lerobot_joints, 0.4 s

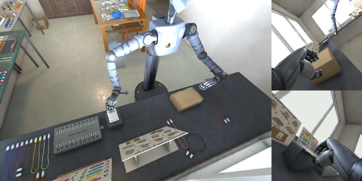R joints 20 80 -88 81 -56 -80 167, 402 -670 80, 72 -48 -50, 42 -28 86, 15, tips 15 32 124, 21 62 125, 4 62 125, -12 62 121, -27 63 110. L joints 25 33 -18 74 113 -84 -86, 506 176 112, 1 -64 -77, -2 77 -64, 39, tips 15 -20 125, 21 -74 125, 4 -74 125, -12 -75 122, -28 -77 109. Torso joints 728. Base. Camera 929 -693 1012, -55 25 -80, 39 92 2
{"right_j1.pos": 19.6, "right_j2.pos": 80.1, "right_j3.pos": -88.2, "right_j4.pos": 81.2, "right_j5.pos": -56.3, "right_j6.pos": -79.6, "right_j7.pos": 167.3, "right_grip.pos": 16, "right_thumb_x.pos": 14.8, "right_thumb_y.pos": 31.9, "right_thumb_z.pos": 124.4, "right_index_x.pos": 20.8, "right_index_y.pos": 61.8, "right_index_z.pos": 125.3, "right_middle_x.pos": 4.0, "right_middle_y.pos": 61.8, "right_middle_z.pos": 125.3, "right_ring_x.pos": -12.3, "right_ring_y.pos": 62.3, "right_ring_z.pos": 121.4, "right_little_x.pos": -27.4, "right_little_y.pos": 63.0, "right_little_z.pos": 109.6, "left_j1.pos": 25.3, "left_j2.pos": 32.9, "left_j3.pos": -18.3, "left_j4.pos": 73.6, "left_j5.pos": 113.1, "left_j6.pos": -83.9, "left_j7.pos": -86.4, "left_grip.pos": 40, "left_thumb_x.pos": 15.4, "left_thumb_y.pos": -19.9, "left_thumb_z.pos": 124.6, "left_index_x.pos": 21.1, "left_index_y.pos": -73.8, "left_index_z.pos": 125.3, "left_middle_x.pos": 4.0, "left_middle_y.pos": -73.8, "left_middle_z.pos": 125.1, "left_ring_x.pos": -12.2, "left_ring_y.pos": -74.6, "left_ring_z.pos": 121.9, "left_little_x.pos": -28.0, "left_little_y.pos": -77.0, "left_little_z.pos": 109.2, "t1.pos": 728.5, "forward.pos": 0.0, "left.pos": 0.0, "turn_left.pos": 0.0}

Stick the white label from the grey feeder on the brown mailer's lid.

{"right_j1.pos": 19.6, "right_j2.pos": 80.1, "right_j3.pos": -88.2, "right_j4.pos": 81.2, "right_j5.pos": -56.3, "right_j6.pos": -79.6, "right_j7.pos": 167.3, "right_grip.pos": 1, "right_thumb_x.pos": 14.9, "right_thumb_y.pos": 38.4, "right_thumb_z.pos": 124.4, "right_index_x.pos": 20.8, "right_index_y.pos": 53.9, "right_index_z.pos": 125.4, "right_middle_x.pos": 4.0, "right_middle_y.pos": 53.4, "right_middle_z.pos": 125.4, "right_ring_x.pos": -12.3, "right_ring_y.pos": 54.7, "right_ring_z.pos": 121.4, "right_little_x.pos": -27.5, "right_little_y.pos": 53.1, "right_little_z.pos": 109.6, "left_j1.pos": 25.3, "left_j2.pos": 32.9, "left_j3.pos": -18.3, "left_j4.pos": 73.6, "left_j5.pos": 113.1, "left_j6.pos": -83.9, "left_j7.pos": -86.4, "left_grip.pos": 40, "left_thumb_x.pos": 15.5, "left_thumb_y.pos": -19.9, "left_thumb_z.pos": 124.6, "left_index_x.pos": 21.1, "left_index_y.pos": -73.9, "left_index_z.pos": 125.3, "left_middle_x.pos": 4.2, "left_middle_y.pos": -73.5, "left_middle_z.pos": 125.3, "left_ring_x.pos": -12.2, "left_ring_y.pos": -74.6, "left_ring_z.pos": 121.9, "left_little_x.pos": -27.9, "left_little_y.pos": -77.1, "left_little_z.pos": 109.2, "t1.pos": 728.5, "forward.pos": 0.0, "left.pos": 0.0, "turn_left.pos": 0.0}
